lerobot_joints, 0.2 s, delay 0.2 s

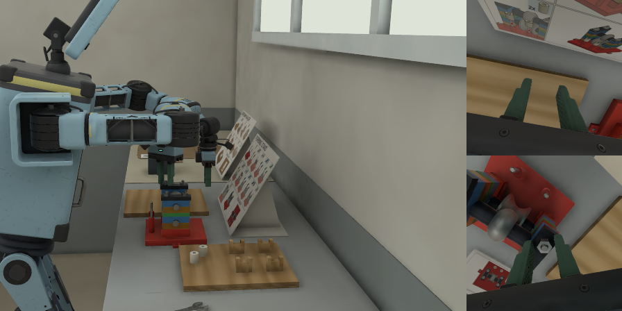R joints 101 8 -93 102 89 -87 -127, 360 38 163, 1 -1 -100, -66 75 -1, 28. L joints 106 33 -111 79 -83 71 36, 546 226 100, 1 0 -100, -14 -99 0, 35. Torso joints 500. Base. Camera 70 -1742 648, 27 94 -22, 96 -27 3
{"right_j1.pos": 101.4, "right_j2.pos": 7.9, "right_j3.pos": -93.3, "right_j4.pos": 102.5, "right_j5.pos": 88.5, "right_j6.pos": -87.4, "right_j7.pos": -126.9, "right_grip.pos": 26, "left_j1.pos": 105.5, "left_j2.pos": 32.9, "left_j3.pos": -111.3, "left_j4.pos": 78.9, "left_j5.pos": -83.2, "left_j6.pos": 71.4, "left_j7.pos": 36.2, "left_grip.pos": 32, "t1.pos": 500.4, "forward.pos": 0.0, "left.pos": 0.0, "turn_left.pos": 0.0}

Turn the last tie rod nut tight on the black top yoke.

{"right_j1.pos": 101.9, "right_j2.pos": 8.0, "right_j3.pos": -93.8, "right_j4.pos": 102.6, "right_j5.pos": 88.8, "right_j6.pos": -86.9, "right_j7.pos": -142.9, "right_grip.pos": 4, "left_j1.pos": 105.5, "left_j2.pos": 32.9, "left_j3.pos": -111.3, "left_j4.pos": 78.9, "left_j5.pos": -83.2, "left_j6.pos": 71.4, "left_j7.pos": 36.2, "left_grip.pos": 32, "t1.pos": 500.3, "forward.pos": 0.0, "left.pos": 0.1, "turn_left.pos": 0.0}
